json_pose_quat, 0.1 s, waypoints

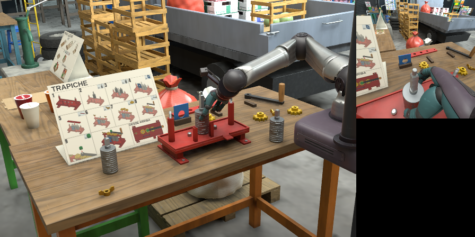R 517 260 128, 35 41 -84, 77 -64 1, 67, tips 15 6 124, 24 87 126, 6 88 125, -10 40 66, -22 39 60. Base. Camera -736 1049 707, 81 -44 -37, -49 -87 -5
{"arm": {"position": [0.517, 0.260, 0.128], "rotation": [0.115, -0.868, -0.408, -0.257], "gripper": 0.067, "thumb": [0.015, 0.006, 0.124], "index": [0.024, 0.087, 0.126], "middle": [0.006, 0.088, 0.125], "ring": [-0.010, 0.040, 0.066], "little": [-0.022, 0.039, 0.060]}, "base": [0.000, 0.000, 0.000]}

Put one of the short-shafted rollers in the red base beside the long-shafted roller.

{"arm": {"position": [0.517, 0.261, 0.171], "rotation": [0.119, -0.870, -0.404, -0.256], "gripper": 0.071, "thumb": [0.015, 0.004, 0.124], "index": [0.024, 0.090, 0.126], "middle": [0.006, 0.091, 0.125], "ring": [-0.010, 0.040, 0.065], "little": [-0.021, 0.039, 0.059]}, "base": [0.000, 0.000, -0.001]}
